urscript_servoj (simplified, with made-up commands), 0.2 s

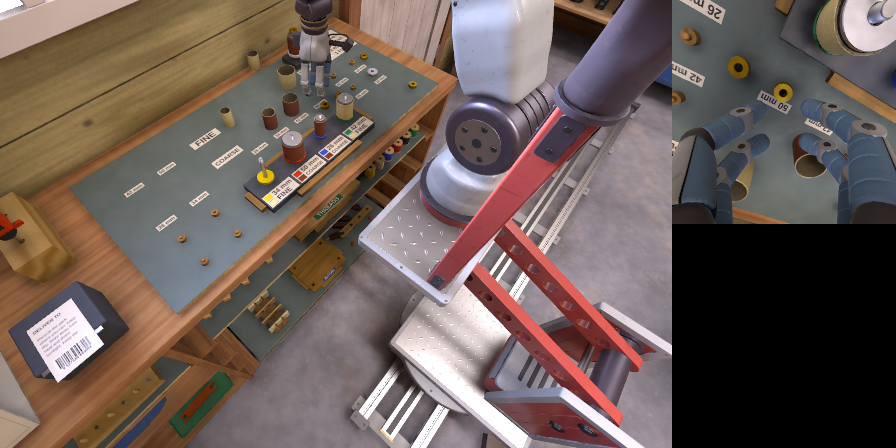R joints 7 27 120 1 33 -127, 743 -56 897, -1 1 -100, -49 87 1, 30, tips 18 -23 146, 18 23 147, -18 22 146, -18 -23 146. Torso joints 408. Base. Camera 228 465 1444, 32 -38 -87, -75 -66 1
servoj([0.1234, 0.4797, 2.1003, 0.0107, 0.5682, -2.2182])
rq_move(194)
set_thumb([0.018, -0.023, 0.146])
set_index([0.018, 0.023, 0.147])
set_middle([-0.018, 0.022, 0.146])
set_ring([-0.018, -0.023, 0.146])
set_torso([0.408])
set_base([0.000, 0.000, 0.0000])

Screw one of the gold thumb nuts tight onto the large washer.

servoj([0.1236, 0.4848, 2.1021, 0.0108, 0.5605, -2.2169])
set_thumb([0.018, -0.022, 0.146])
set_middle([-0.018, 0.023, 0.146])
set_base([0.000, 0.000, -0.0005])
